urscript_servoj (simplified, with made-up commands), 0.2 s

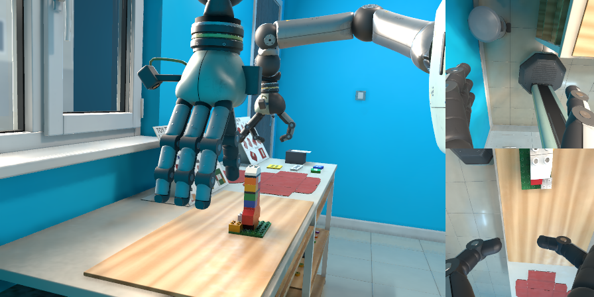R joints 128 53 -136 86 -84 25 110, 511 -457 251, -12 -2 -99, 99 8 -12, 44, tips 0 -32 129, 23 102 129, 0 30 130, -23 102 129. L joints 138 58 -126 133 -80 22 -111, 395 290 279, 0 0 -100, 0 -100 0, 126, tips 0 76 145, 23 -74 147, 0 -74 147, -23 -74 147. Torso joints 746. Base. Camera 214 725 373, 36 -93 -12, -93 -36 5
right: servoj([2.2282, 0.9208, -2.3743, 1.5073, -1.4703, 0.4310, 1.9183])
right: rq_move(166)
right: set_thumb([0.000, -0.032, 0.129])
right: set_index([0.023, 0.102, 0.129])
right: set_middle([0.000, 0.030, 0.130])
right: set_ring([-0.023, 0.102, 0.129])
left: servoj([2.4157, 1.0199, -2.1908, 2.3178, -1.3882, 0.3858, -1.9416])
left: rq_move(0)
left: set_thumb([0.000, 0.076, 0.145])
left: set_index([0.023, -0.074, 0.147])
left: set_middle([0.000, -0.074, 0.147])
left: set_ring([-0.023, -0.074, 0.147])
set_torso([0.746])
set_base([0.000, 0.000, 0.0000])

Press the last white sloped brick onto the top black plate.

halt
